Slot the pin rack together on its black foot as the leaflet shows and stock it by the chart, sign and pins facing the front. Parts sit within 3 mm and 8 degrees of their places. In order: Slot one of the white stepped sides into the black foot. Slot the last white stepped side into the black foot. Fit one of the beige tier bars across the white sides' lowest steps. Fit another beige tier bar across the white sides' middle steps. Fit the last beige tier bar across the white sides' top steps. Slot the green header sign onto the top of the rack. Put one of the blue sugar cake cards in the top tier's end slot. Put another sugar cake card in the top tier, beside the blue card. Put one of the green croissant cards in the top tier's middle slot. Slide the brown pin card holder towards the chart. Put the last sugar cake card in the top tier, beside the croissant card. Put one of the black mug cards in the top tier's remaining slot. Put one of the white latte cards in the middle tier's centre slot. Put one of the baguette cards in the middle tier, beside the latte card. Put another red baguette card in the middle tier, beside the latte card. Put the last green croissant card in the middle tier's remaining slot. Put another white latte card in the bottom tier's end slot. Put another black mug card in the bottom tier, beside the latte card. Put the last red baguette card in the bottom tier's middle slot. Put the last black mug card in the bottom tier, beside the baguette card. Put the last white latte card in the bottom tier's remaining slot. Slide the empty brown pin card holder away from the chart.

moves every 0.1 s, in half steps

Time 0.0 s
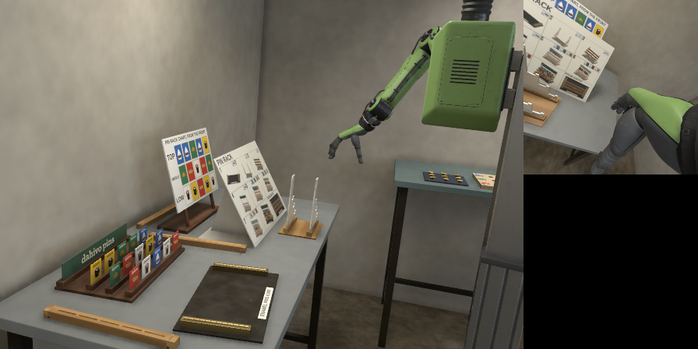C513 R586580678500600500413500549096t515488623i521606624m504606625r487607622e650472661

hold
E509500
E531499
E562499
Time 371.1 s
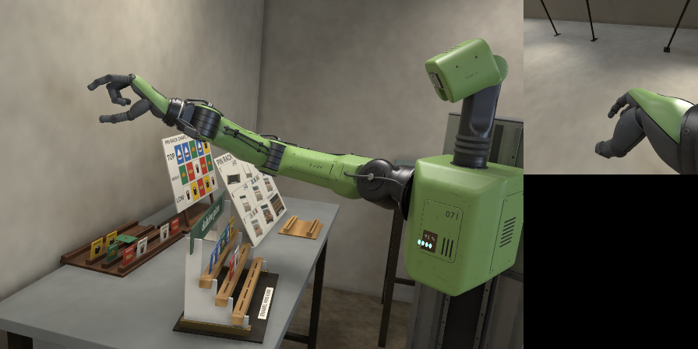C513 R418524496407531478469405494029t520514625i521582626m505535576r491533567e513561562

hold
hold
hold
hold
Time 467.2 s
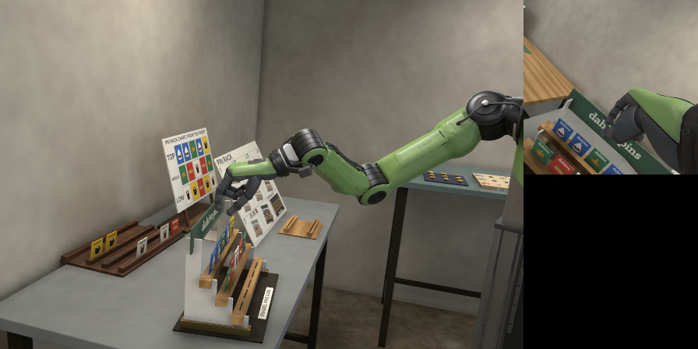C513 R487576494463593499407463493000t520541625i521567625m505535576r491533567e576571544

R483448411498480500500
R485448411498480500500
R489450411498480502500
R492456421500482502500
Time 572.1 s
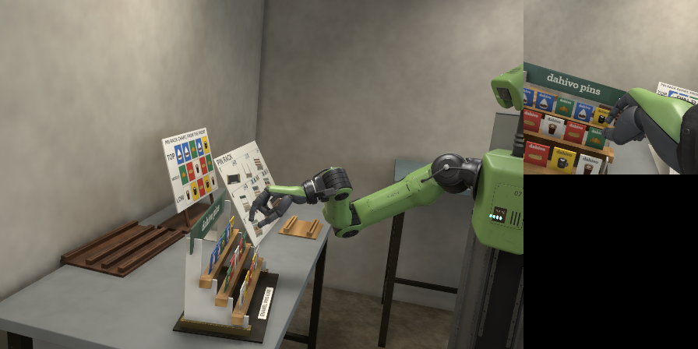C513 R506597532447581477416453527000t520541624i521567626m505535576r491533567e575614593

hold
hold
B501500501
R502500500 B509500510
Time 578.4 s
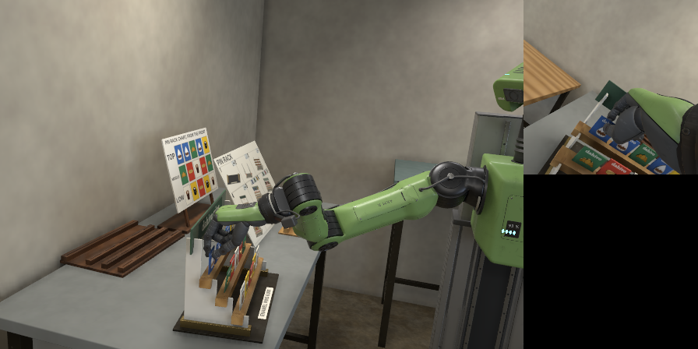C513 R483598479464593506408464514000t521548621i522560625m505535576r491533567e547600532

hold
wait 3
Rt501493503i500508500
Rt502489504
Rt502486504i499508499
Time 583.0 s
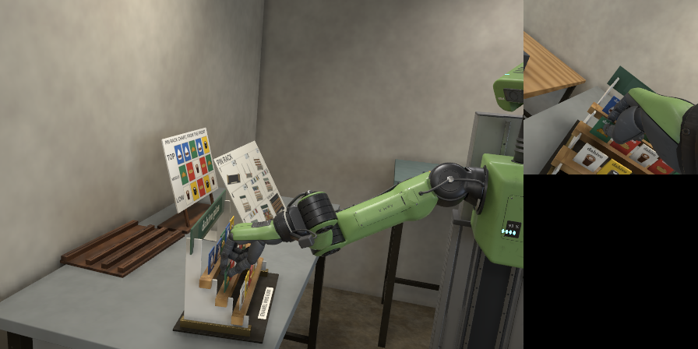C513 R492607478465593506408464513000t521548621i521560626m505535576r491533567e549606535

Ri500497498
hold
hold
Rt501492503i500506500
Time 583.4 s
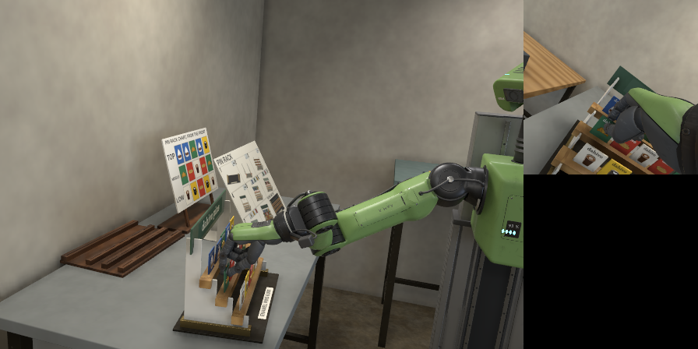C513 R492607478465593506408464513000t521549621i521562626m505535576r491533567e549606536

Rt502486505i500509500
Rt503481506i500509500
Rt500494502i500504500
Rt498503499i500498500
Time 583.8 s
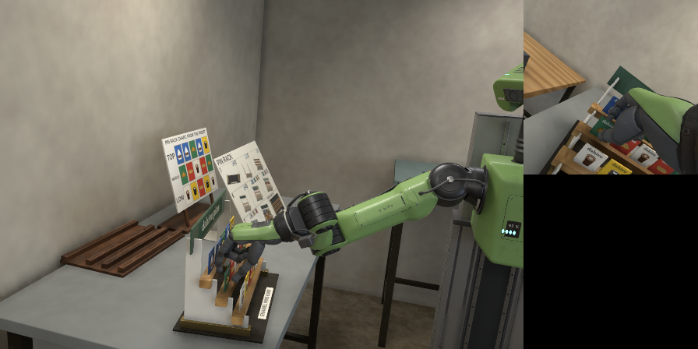C513 R492607478465593506408464513003t522534626i521571626m505535576r491533567e549606536

Rt497507498
hold
hold
hold
R500488500
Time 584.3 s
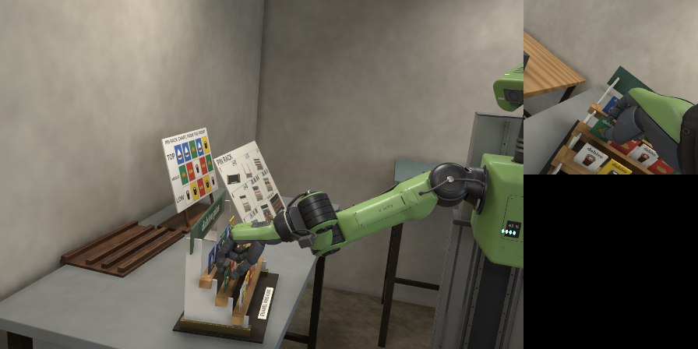C513 R492607478465593506408464513000t520540624i521568626m505535576r491533567e549606536

R500476500
R502468501
R501464496498498499500
R501452470494490498500
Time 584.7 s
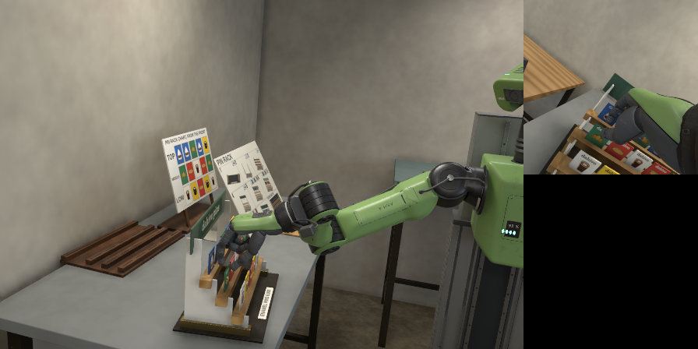C513 R492600477465593505407464513000t520540624i521568626m505535576r491533567e548603533

R504440441491480496500
R507434428491474496500
R511434425491474496500
R512434427491474496500
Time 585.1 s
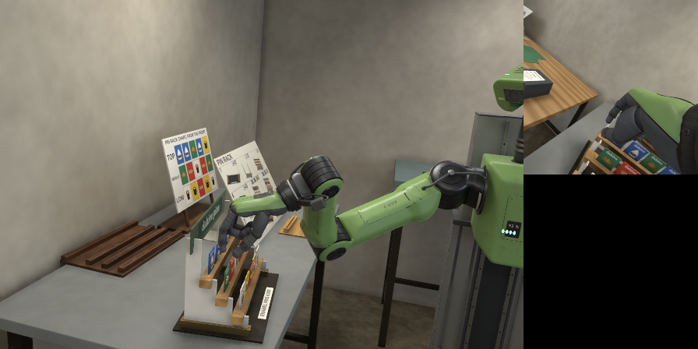C513 R493587463468595493405468499000t520540624i521568626m505535576r491533567e549601518

R512434425491474496500
R516434427493474497500
R518436428494474498500
R516442438494476500500
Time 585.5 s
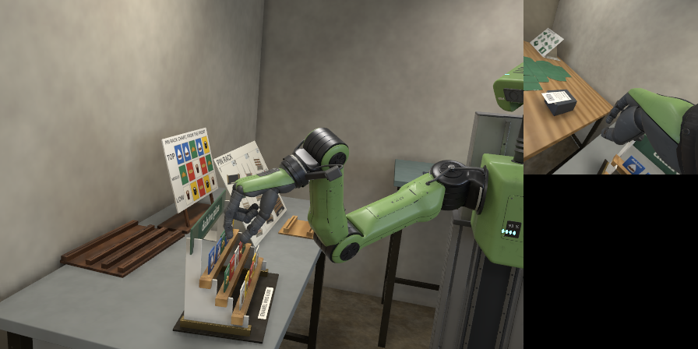C513 R497573447474595482406471482000t520540624i521568626m505535576r491533567e552593501

R515454450496482500500
R509474471497490501500
hold
hold
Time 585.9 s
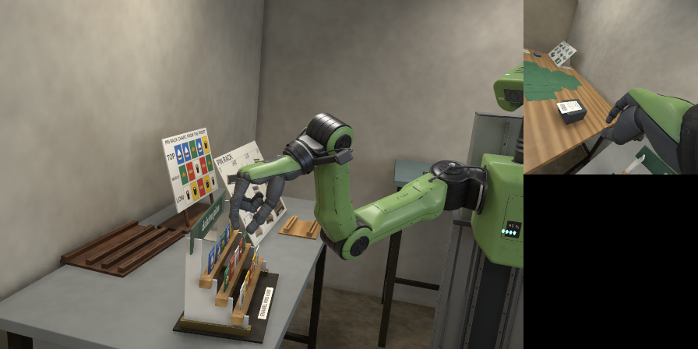C513 R499566440475594478408470474000t520540624i521568626m505535576r491533567e554588494

hold
R503500499500500500500t495492500i500509499m500501507r500500507
Rt496482500i500515501m500504511r500502510
Rt497471502i500517501m500504511r499503510
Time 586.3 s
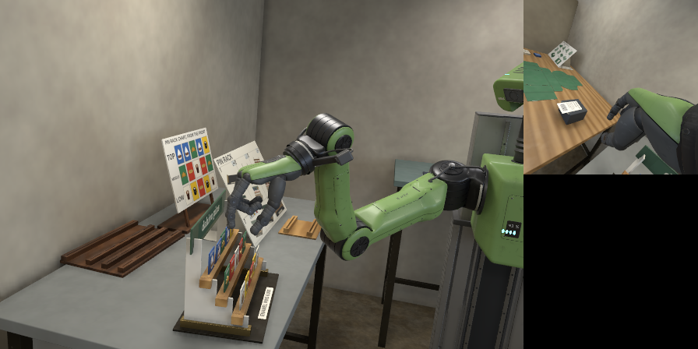C513 R499566440475594478408470474015t516528625i521580626m505537585r491534575e554589494

Rt498467500i500517500m500506511r498504510
Ri500514499m500507511r498505510
Rm500508510r499506510
Rt500496499m500509510r500507510
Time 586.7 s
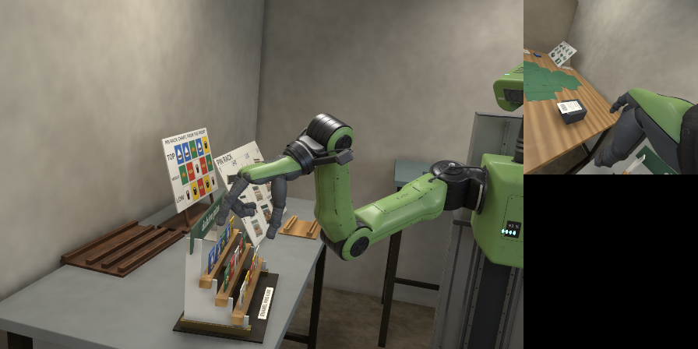C513 R499566440475594478408470474056t515500625i521596626m505546599r488540588e554589494

Rm499510510r500508509
Rm500510509r500508509
Rm500511508r500509509
Rm500512507r500510508
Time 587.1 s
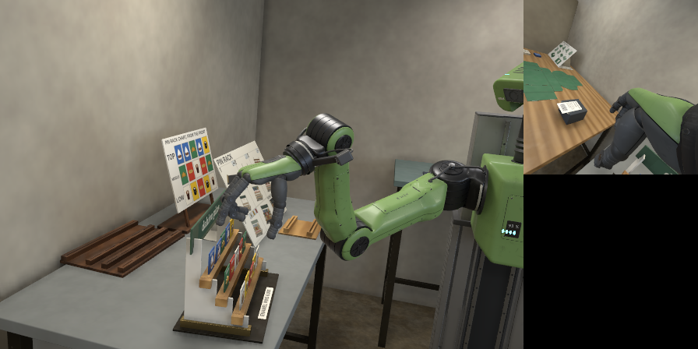C513 R499566440475594478408470474063t515499624i521596626m505560611r489551601e554589494

Rm500513507r500511507
Rm499514506r500512507 B499500499
Rm499514505r500512506 B491500493
Rm499515504r500513505 B477500481
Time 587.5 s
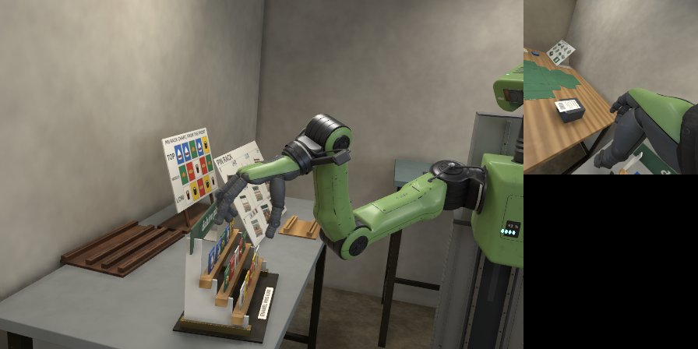C513 R498567444475594479408470476073t515499624i521596626m504578619r489567610e554589497

Rm500513503r499513504 B462501470
R502492513m500509503r499510503 B451502461
Rm500506502r500507503 B446502457
Rm500505502r500505503 B447502458
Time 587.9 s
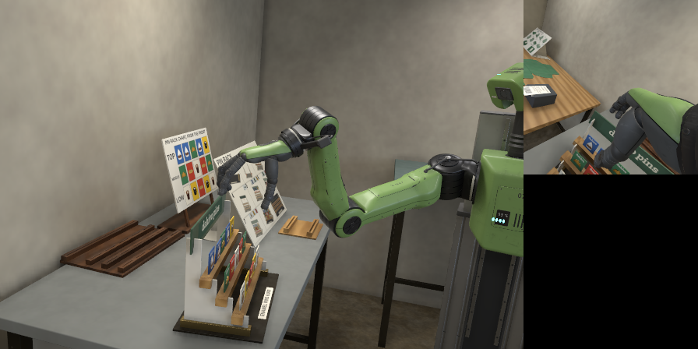C513 R496566487472594481405470488079t515499624i521596626m504590623r488580615e558588529

Rm500505502r500504503 B454501463
Rm500505502r500504503 B466501472
R499502494r500504502 B481500484
R497504491r500505502 B497500492
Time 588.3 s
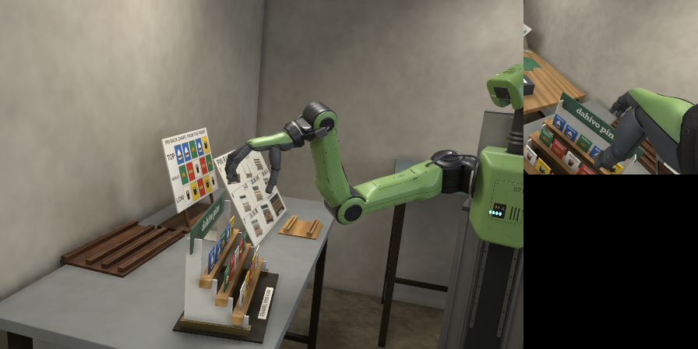C513 R499565511471594483405470494082t515499624i521596626m504596625r488586618e563588552

Rr500505502 B510500489
Rr500505502 B522499477
Rr500505502 B532499463
R497500504r500505501 B541498454
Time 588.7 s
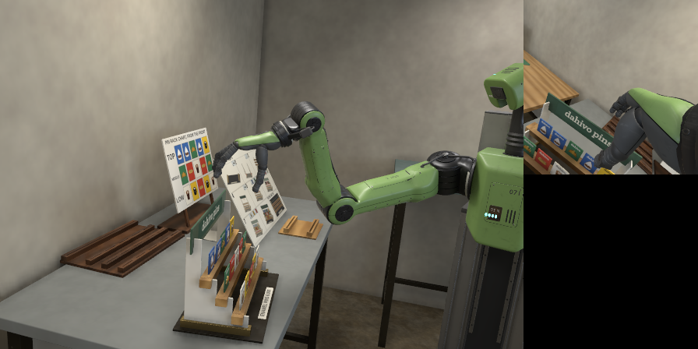C513 R489566516470594485405470501082t515499624i521596626m504596625r488593621e558588552

R498502500r500504501 B549497446
B556496439
B562496436
B565496434
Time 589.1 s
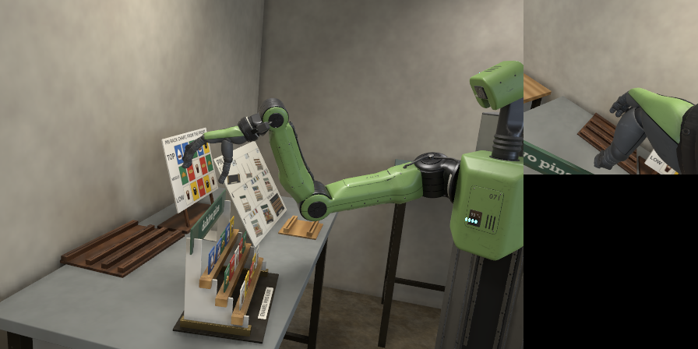C513 R467566534468594491407470519082t515499624i521596626m504596625r488596622e543588557

R498502500 B567495431
B567495430
B565496434
B561496439
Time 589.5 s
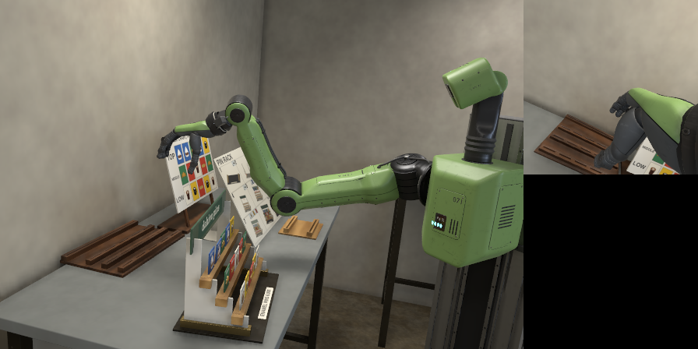C513 R446566558467594499413470538082t515499624i521596626m504596625r488596622e525588565

R502498499 B556496443
B548497451
B539498461
R504498498 B531498470
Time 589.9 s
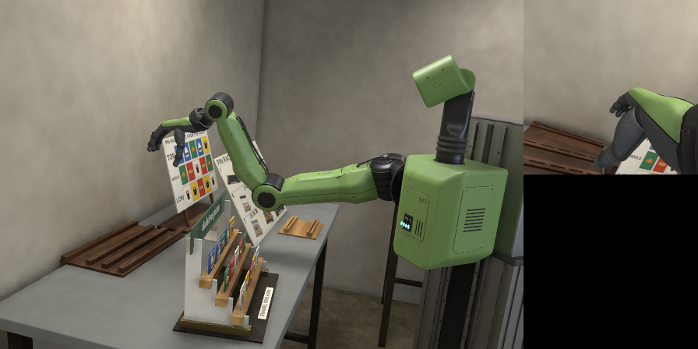C513 R434566577467594503419470550082t515499624i521596626m504596625r488596622e513588573

B520499480
B509499492
R504496498
hold
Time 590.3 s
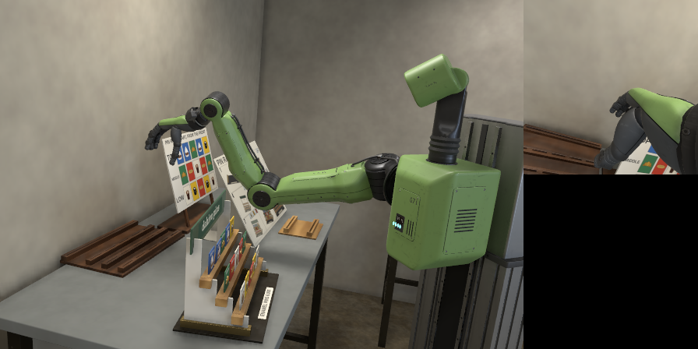C513 R433566580467594504420470552082t515499624i521596626m504596625r488596622e510588575

hold
hold
R500502500
hold
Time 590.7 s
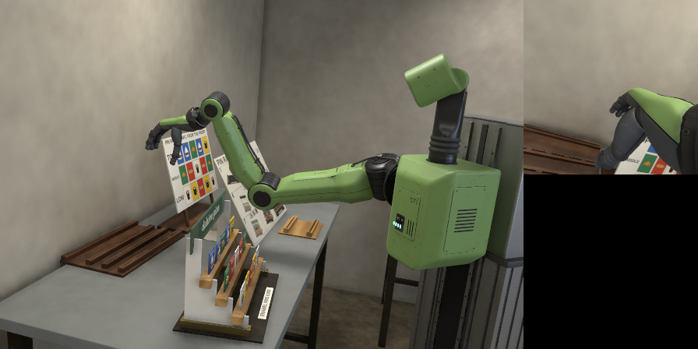C513 R433566580467594504420470552082t515499624i521596626m504596625r488596622e510588575

hold
hold
hold
R493524504504498494500
R484548508506496486500
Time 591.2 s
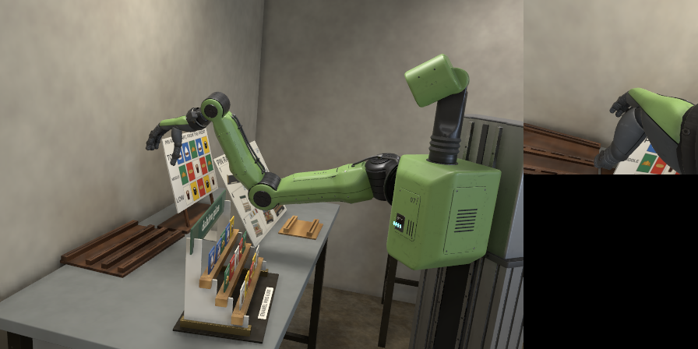C513 R433568581469595505419471552082t515499624i521596626m504596625r488596622e510589575

R476570510508494480500
R472580512508492480500
R473584514509492478500
R476584515508492480500
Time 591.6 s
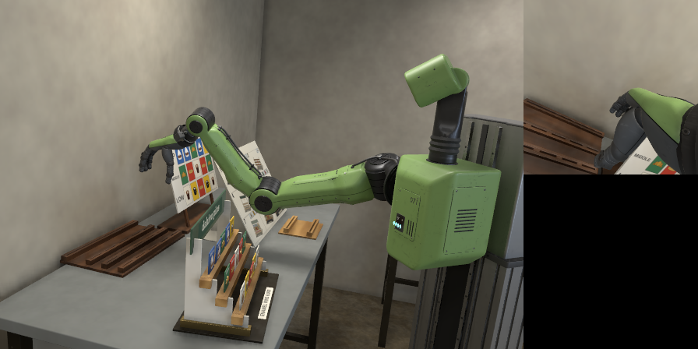C513 R427585584484598509413481546082t515499624i521596626m504596625r488596622e511592574

R478584514509492482500
R478584514507490483500
R478584514507490483500
R480584513506490486500
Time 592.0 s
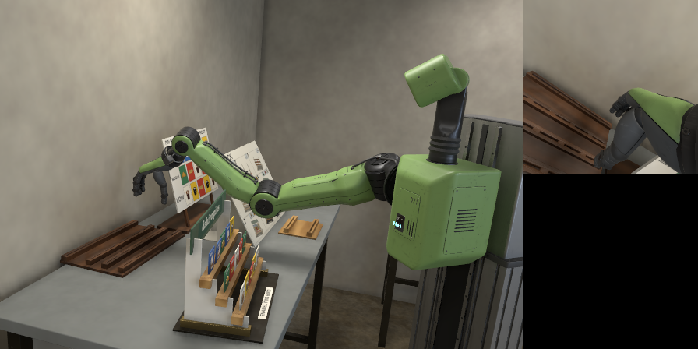C513 R423604587497599514408492538082t515499624i521596626m504596625r488596622e511594573

R483574511505490488500
R489558510505492493500
R494530505503496496500
R498510501
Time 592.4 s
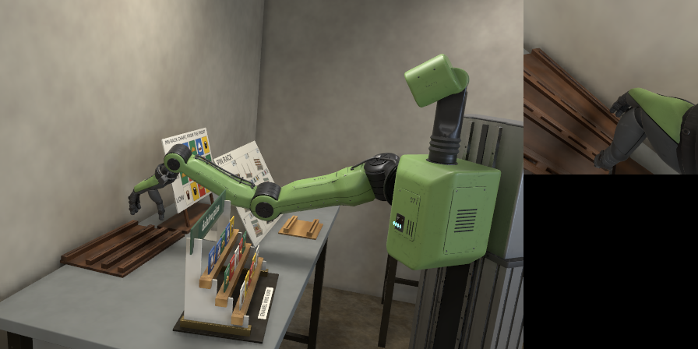C513 R421616589502599517406497533082t515499624i521596626m504596625r488596622e511595572

hold
hold
R500520500
R500542500502500499500
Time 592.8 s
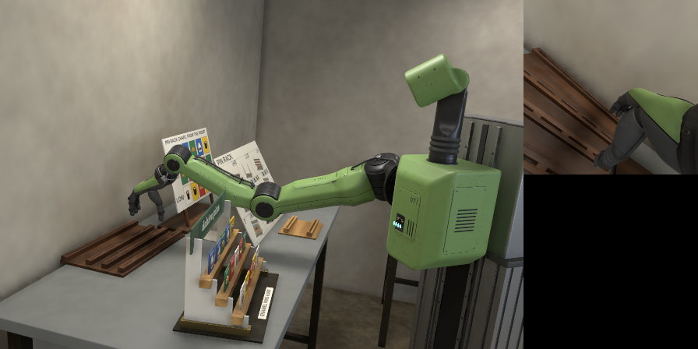C513 R421618589502599517406497533082t515499624i521596626m504596625r488596622e512596572

R499556498
R499558498
R499550498
R500536500
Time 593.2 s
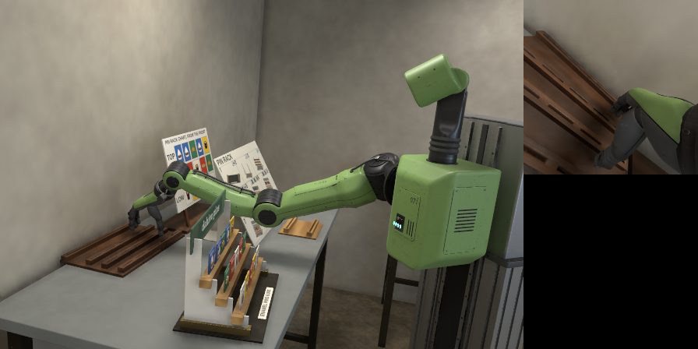C513 R420630589503598518406497533082t515499624i521596626m504596625r488596622e514601572

R502518499
R502506499
hold
Rt502499501
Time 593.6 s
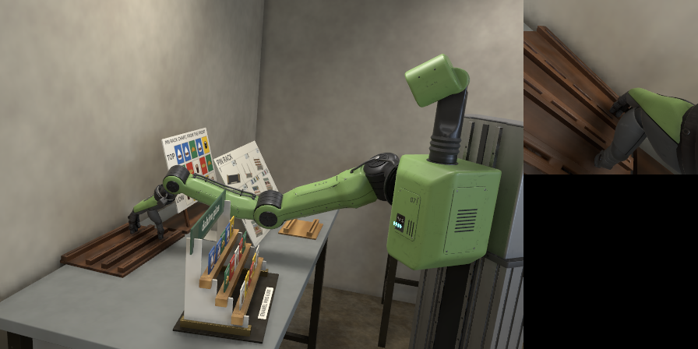C513 R420632589503598518406497533081t514499624i521596626m504596625r488596622e514601572

Rt502500501i500495500m500492500r500493500
Rt502511500i500492500m500490500r500490500
Rt500519499i500492500
Rt498519499i500493500
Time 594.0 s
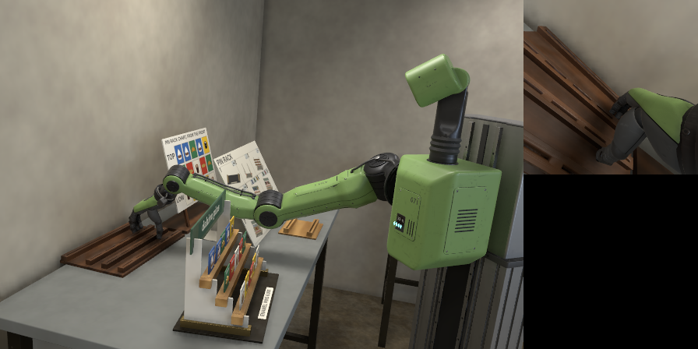C513 R421632589503598518406497533065t514508624i521588626m504588625r488587622e514601572

Rt497513499m500495500
R498504501501500502500t497511499i500493499m500493499
Rt497511499i500491499m501491499r499499500
Ri500489499m501490499
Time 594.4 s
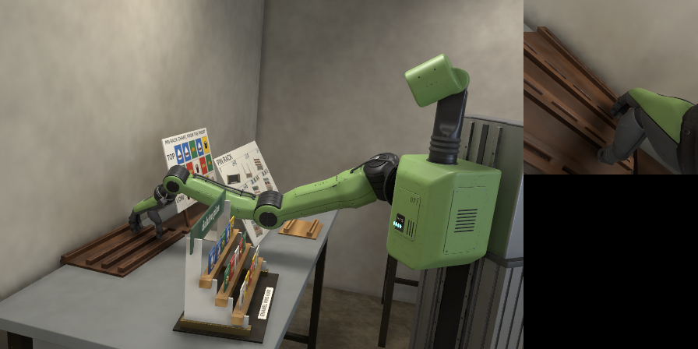C513 R420632589503598517406497533064t513508624i521586625m504587625r487586622e514602572

Ri500487499m501489499r500499500
Rt498512500i500485500m501489499
hold
R502502499
hold
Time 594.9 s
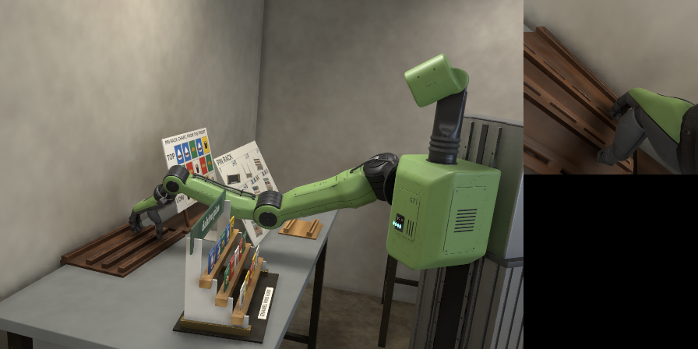C513 R420632589503598518406497534063t513506624i521584626m505584626r487586622e514602572

hold
R502504495
R501504488500498500500
R502504479500494500500
R503504467t502513500i500501499m499502499
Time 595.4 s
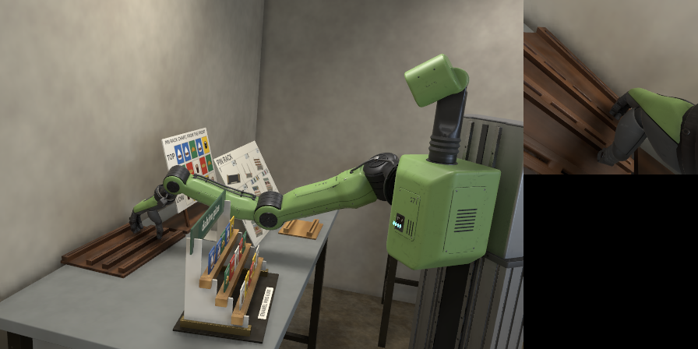C513 R421632588502598518406496533063t512506624i521583626m504584626r487586622e514602572

R504504460500492500500t503513500m499504499
R504504455500492500500t505512500i501501499m499504499
R503502453500492500500t507510500i501496500m500499499
R503504453498492501500t509508501i501490501m501495500
